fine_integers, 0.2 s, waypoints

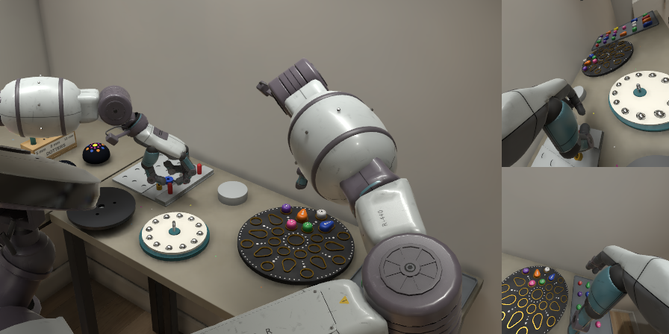R 791 27 279, 0 0 -100, 100 0 0, 119, tips 21 -14 152, 30 130 154, 6 130 155. L 658 451 60, 4 -2 -100, -83 56 -5, 10, tips 24 -37 133, 26 -80 136, 9 -54 93. Camera 20 -719 962, 51 67 -54, 80 -60 2
79067,2731,27903,-22214,-22203,-4,11900,2127,-1355,15192,2995,12957,15361,574,13025,15452,65781,45128,6023,-14578,27550,-625,1010,2395,-3655,13301,2598,-8004,13559,889,-5407,9253

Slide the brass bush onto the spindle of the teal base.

79071,2742,27908,-22221,-22200,16,11900,2125,-1353,15192,2996,12954,15362,572,13023,15453,66202,49925,5867,-14727,27251,-1016,1022,2404,-3685,13306,2599,-8013,13555,890,-5434,9215
